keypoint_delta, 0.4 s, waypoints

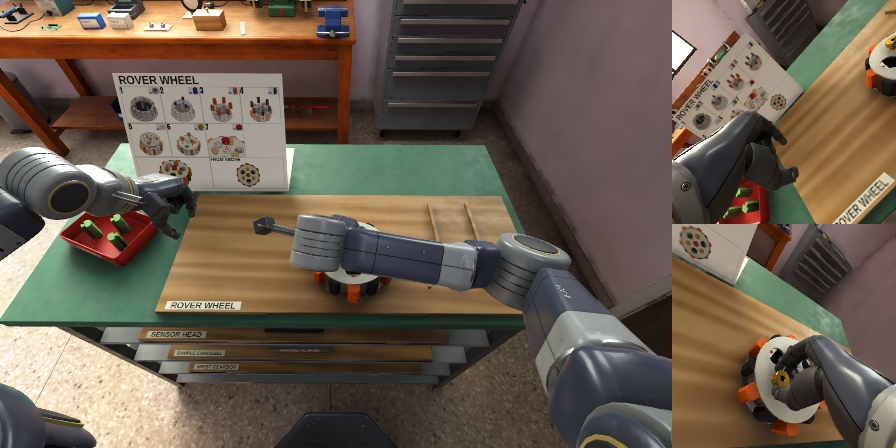R -2 544 344, 0 100 0, 31 0 95, 19, tips 15 29 125, 25 61 125, 6 64 126, -10 43 56, -22 42 51. L -293 465 366, 0 100 0, -26 0 -96, 23, tips 15 -20 125, 15 -73 126, 6 -44 74, -10 -40 66, -21 -39 60. Base. Head 0 52. Camera 638, 0 79 61, 100 0 0

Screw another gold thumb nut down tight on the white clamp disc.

R501501500497500487505500512t499493500i500508500m500507500r500499502l500499501 L501500500501500505498500496t500500500i500500500m500501500r500500500l501500500 B500500500 E500500
